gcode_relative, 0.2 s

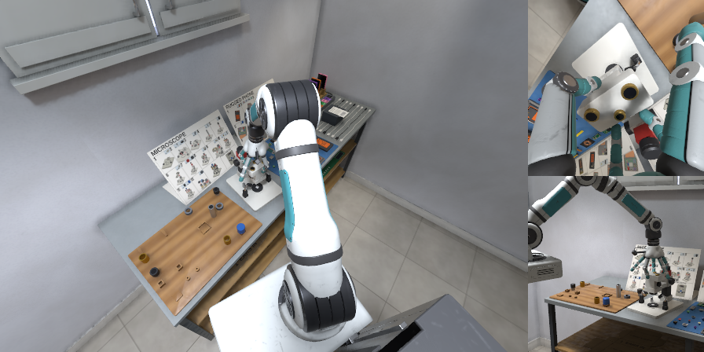R 639 -152 188, 3 1 -100, 98 22 3, 80, tips 0 -48 147, 111 -36 131, 28 39 146, -28 39 146, -109 -36 132. Base. Camera 12 149 904, 58 -31 -75, -48 -88 0

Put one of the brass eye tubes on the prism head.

G91 G1 X-0.1 Y-0.2 Z17.0 A0.0 B0.0 C0.0 S79.5
M100 (little) 0.7 0.2 1.1
